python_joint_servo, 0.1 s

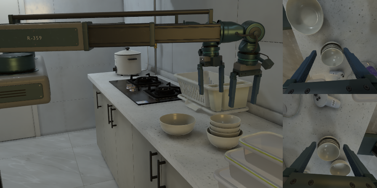R joints 21 184 184 5 -92 -111, 769 -424 205, 1 10 -99, -100 0 -1, 80. L joints -28 190 222 5 -88 -62, 766 -239 205, -1 -9 -100, 100 0 -1, 80. Torso joints 785. Camera 130 -1207 489, 32 91 -25, 94 -34 -3
right.servo_j([0.369, 0.184, 0.184, 0.095, -1.599, -1.937])
right.gripper.move(0.080)
left.servo_j([-0.495, 0.190, 0.222, 0.086, -1.529, -1.074])
left.gripper.move(0.080)
torso.move(0.785)

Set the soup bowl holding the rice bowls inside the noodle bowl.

right.servo_j([0.371, 0.184, 0.184, 0.102, -1.601, -1.939])
left.servo_j([-0.493, 0.190, 0.222, 0.091, -1.527, -1.075])
torso.move(0.757)
